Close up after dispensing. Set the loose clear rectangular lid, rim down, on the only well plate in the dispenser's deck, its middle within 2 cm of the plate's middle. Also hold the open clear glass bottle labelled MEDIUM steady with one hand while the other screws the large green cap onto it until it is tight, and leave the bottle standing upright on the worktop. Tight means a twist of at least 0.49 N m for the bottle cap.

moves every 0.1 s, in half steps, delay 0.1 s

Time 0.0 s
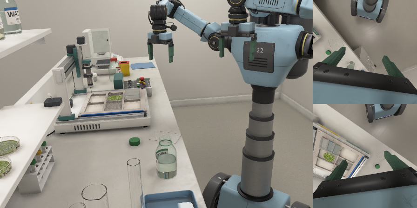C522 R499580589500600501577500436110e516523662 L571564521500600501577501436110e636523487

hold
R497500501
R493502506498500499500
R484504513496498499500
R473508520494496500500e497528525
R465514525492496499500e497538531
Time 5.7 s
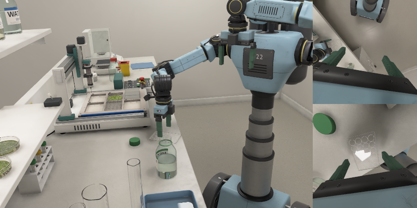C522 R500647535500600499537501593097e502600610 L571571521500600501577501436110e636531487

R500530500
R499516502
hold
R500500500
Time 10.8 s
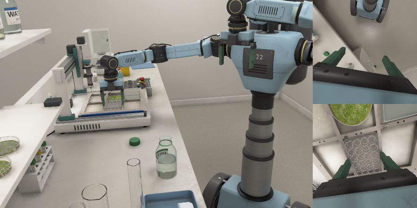C522 R436636597500600500600500509086e497581640 L571571521500600501577501436110e636531487

hold
hold
hold
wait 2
R503482499 L486514491499496502494
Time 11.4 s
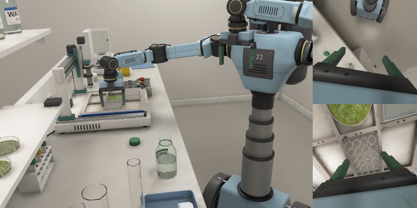C522 R436636597500600500600500508097e497581640 L571571521500600501577501436110e636531487

R506462489500498500473 L473532481497490503500
R515456465499496502500 L460550470492472510500
R529460438502490501500 L448560461489454517500
R541466419502476501500 L449558460488438526500
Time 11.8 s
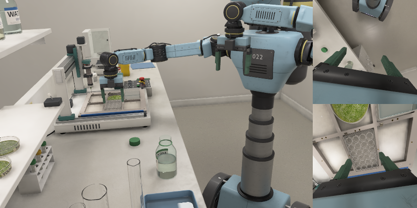C522 R438630593500600500600500510074e496579639 L565578517496600498583502444104e634533486

R545474403500462500500 L452550463488430532500
R548480400500452500500 L457544467489426536500
R549484399500448500500 L460540470492428538500e499494504
R549494399500444500500 L462538471497430542500
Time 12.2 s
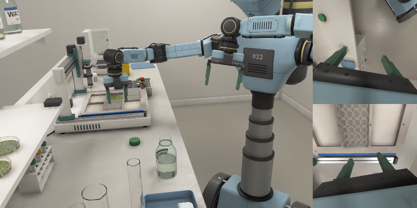C522 R447624573500600500594500535070e495579629 L555589509480596483598519491104e632535486

R548504400500444500500 L462536471500432545500
R546514400500444500500e509498424 L461538473503432548500
R546522400500444500500 L461538473506434551500
R545526402499448502500 L461536473510438553500
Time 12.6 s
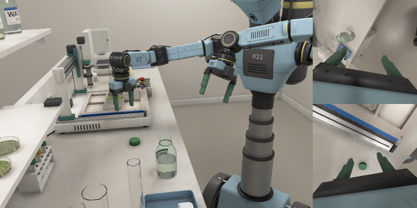C522 R457625551500600501571500571070e496579613 L546598503462587467578549539104e631536486

R546528406499452502500 L461534473513442556500
R537538424500464500500 L461534473516444559500
R524546447500476500500 L463536473518446560500
R510544472 L461534473522450562500
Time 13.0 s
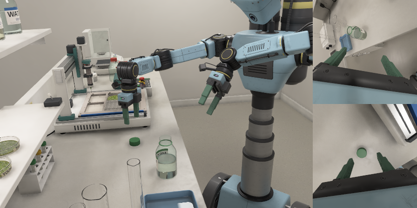C522 R466631531500600501542499591070e501581596 L537606497447572455528565570104e627545484

R504534489500496500500 L460534475523454564500
R501518498 L463532473524458567500
R500506500 L464532476526462567500e488590498
Re499500502 L467532475524470560500e490578503
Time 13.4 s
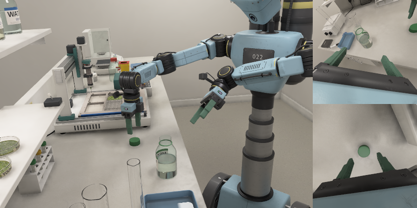C522 R468639527500600501536499593070e504584592 L529614491436553444472551581104e623563482

Re499500502 L469532480521478553500e475516516
L471534481519482546500e449446539
L466540472518484543500e424428566
L464550465516486538500e419454581
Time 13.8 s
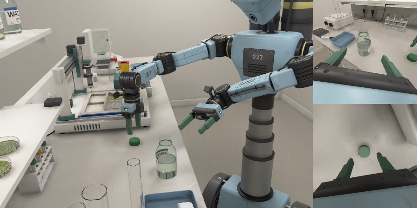C522 R468639527500600501536499593070e504584592 L522621486429535439441519579104e617567486

L469542469512490526500e439486565
L480530480507496511500e468508535
L493516491503498503500
L499506497
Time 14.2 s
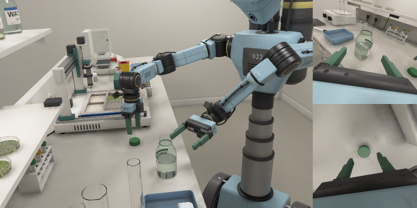C522 R468639527500600501536499593070e504583592 L515630480427526436434500575104e604563499

hold
hold
R499518497498500499493 L489508485500500500492
R497540497 L473516471e490524509
